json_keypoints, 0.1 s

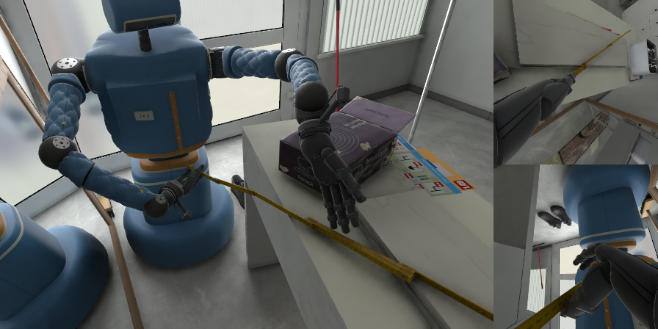R 395 107 622, -53 77 34, -67 -14 -73, 80, tips 14 -2 123, 28 94 125, 6 94 125, -17 96 121. L 913 285 887, 74 -64 -22, -26 -58 77, 26, tips 58 -103 74, 33 -139 101, 6 -151 104, -22 -146 95. Camera 1303 61 1264, -80 19 -57, 25 97 -2
{"right": {"points": [458.5, 14.5, 581.4, 427.9, 114.2, 658.9, 361.2, 100.5, 586.1], "thumb": [14.3, -2.2, 123.0], "index": [27.9, 93.7, 125.0], "middle": [5.6, 94.2, 124.6], "ring": [-17.0, 95.8, 120.9]}, "left": {"points": [823.9, 361.3, 913.4, 906.5, 271.8, 904.2, 918.5, 298.1, 869.0], "thumb": [57.5, -103.0, 74.2], "index": [32.9, -139.2, 101.0], "middle": [5.6, -150.9, 104.3], "ring": [-22.0, -145.5, 95.4]}}

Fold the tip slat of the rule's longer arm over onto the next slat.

{"right": {"points": [450.2, 9.6, 599.0, 427.8, 113.7, 672.7, 353.5, 94.5, 612.7], "thumb": [17.1, -0.2, 123.2], "index": [27.8, 93.9, 124.3], "middle": [5.6, 94.0, 124.6], "ring": [-17.0, 93.3, 120.9]}, "left": {"points": [824.0, 361.0, 914.2, 906.5, 271.4, 905.3, 918.7, 297.8, 870.0], "thumb": [57.3, -103.1, 74.2], "index": [33.7, -142.3, 96.9], "middle": [5.6, -152.7, 101.4], "ring": [-22.0, -144.3, 96.8]}}
